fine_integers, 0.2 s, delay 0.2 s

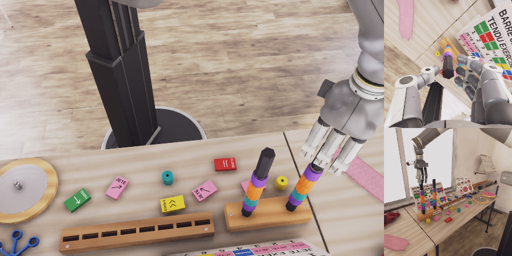R 702 -297 364, 0 0 -100, -17 -99 0, 38, tips 0 -32 176, 30 28 178, 0 29 178, -30 29 178. Base. Camera 609 -735 896, -27 53 -80, 89 46 0
70182,-29748,36401,31265,-2609,50,3759,0,-3164,17607,3034,2841,17816,0,2925,17796,-3034,2856,17775,0,0,0

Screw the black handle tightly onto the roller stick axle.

70153,-29818,36431,29770,9971,47,3714,0,-3154,17529,3034,2822,17771,0,2936,17790,-3034,2887,17783,16,-1,0
